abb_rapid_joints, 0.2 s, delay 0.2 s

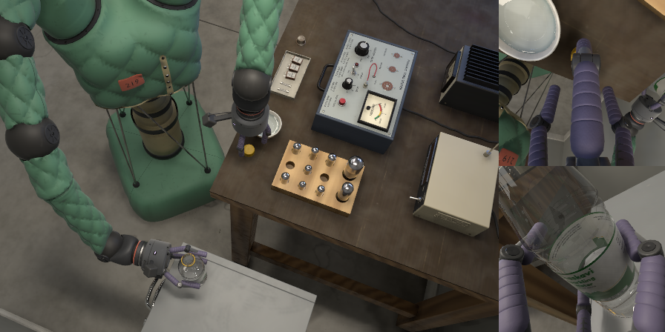R joints 22 89 21 43 94 66 17, 676 -47 715, 58 82 -6, 82 -58 0, 81. L joints 0 21 35 98 -39 33 134, 467 168 880, 0 0 -100, 98 17 0, 64. Torso joints 253. Camera 924 -60 1817, -38 19 -90, 40 92 3
T_ROB_R: MoveAbsJ [22.5,88.7,20.9,42.8,94.0,66.0,17.1], vmax, fine, tool0;
T_ROB_R: g_MoveTo 81.3;
T_ROB_L: MoveAbsJ [0.0,20.5,34.5,97.8,-38.9,33.1,133.9], vmax, fine, tool0;
T_ROB_L: g_MoveTo 64.3;
Set_torso [252.7];

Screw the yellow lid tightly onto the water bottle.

T_ROB_R: MoveAbsJ [22.5,88.6,20.9,42.8,94.1,65.8,17.0], vmax, fine, tool0;
T_ROB_R: g_MoveTo 71.6;
T_ROB_L: MoveAbsJ [0.1,20.5,34.6,97.9,-39.0,32.9,133.9], vmax, fine, tool0;
